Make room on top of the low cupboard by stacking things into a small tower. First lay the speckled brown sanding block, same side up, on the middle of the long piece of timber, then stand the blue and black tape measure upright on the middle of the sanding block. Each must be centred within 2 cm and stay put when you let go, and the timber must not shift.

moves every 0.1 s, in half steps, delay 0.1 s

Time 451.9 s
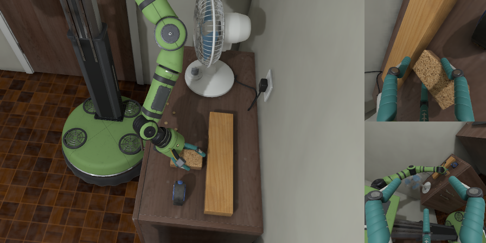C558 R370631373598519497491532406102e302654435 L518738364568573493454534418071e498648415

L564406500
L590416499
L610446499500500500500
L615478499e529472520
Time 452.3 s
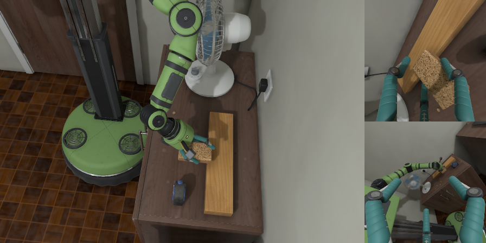C558 R370631373598519497491532406102e302654435 L526724364568573493454534418071e508638419

L602512499e508492507
L581534499
L550544498
L527544499
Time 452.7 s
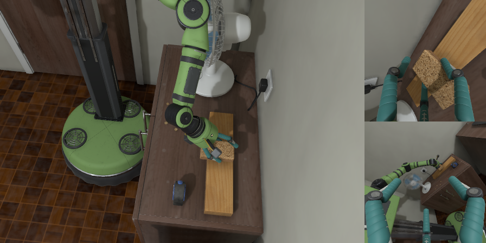C558 R370631373598519497491532406102e302654435 L543723364567573493455534418071e511636421

L511530501
L503516500
hold
hold
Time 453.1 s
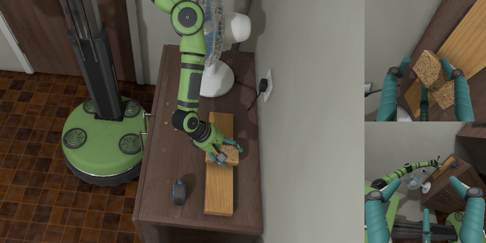C558 R370631373598519497491532406102e302654435 L547729364568573493454534418071e508639419

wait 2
L500506500
L500510500
L500514500
L498514501
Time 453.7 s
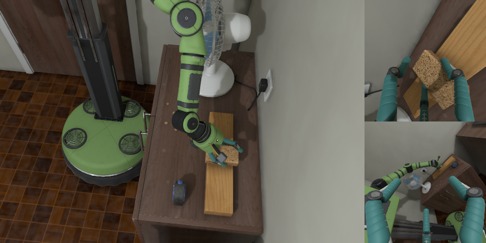C558 R370631373598519497491532406102e302654435 L547729364568573493454534418071e508640419

L498514501
L498516501
L500500500
hold
